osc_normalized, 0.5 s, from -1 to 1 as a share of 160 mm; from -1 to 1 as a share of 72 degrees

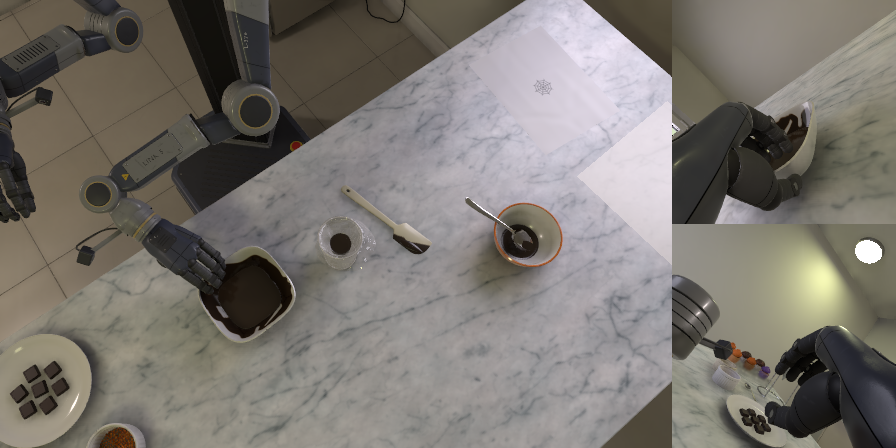R 547 -123 177, 69 40 -60, 52 30 80, 32, tips 15 23 124, 21 70 126, 4 70 125, -13 71 122, -28 73 110. L 607 179 56, 23 46 -86, -39 -77 -51, 26, tips 15 -27 124, 21 -67 125, 4 -69 125, -12 -69 122, -28 -71 109. Camera 799 465 1003, -34 -6 -94, -15 99 -1

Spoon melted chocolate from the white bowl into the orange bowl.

[0.000, 0.000, 0.000, 0.000, 0.000, 0.000, 0.34, 0.000, 0.000, 0.000, 0.000, 0.000, 0.000, 0.000, 0.000, 0.000, 0.000, 0.000, 0.000, 0.000, 0.000, 0.000, 0.007, 0.014, -0.034, 0.000, 0.000, 0.000, 0.70, 0.001, -0.045, -0.003, 0.000, 0.050, -0.001, 0.000, 0.047, 0.000, 0.000, 0.047, 0.000, -0.001, 0.044, 0.000]
